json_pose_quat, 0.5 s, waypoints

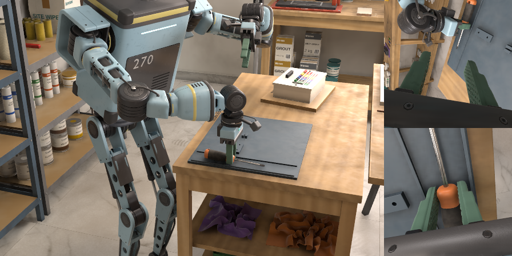R 530 -62 874, 2 -2 -100, 41 -91 3, 26. L 413 143 1136, 39 -69 -61, -29 53 -79, 47. Base. Camera 1457 -1217 1678, -62 65 -43, 73 69 -1
{"right": {"position": [0.530, -0.062, 0.874], "rotation": [0.012, 0.978, 0.209, 0.007], "gripper": 0.026}, "left": {"position": [0.413, 0.143, 1.136], "rotation": [0.113, -0.223, 0.868, -0.428], "gripper": 0.047}, "base": [0.000, 0.000, 0.000]}

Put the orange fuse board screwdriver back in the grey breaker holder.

{"right": {"position": [0.530, -0.062, 0.881], "rotation": [0.011, 0.978, 0.209, 0.008], "gripper": 0.041}}
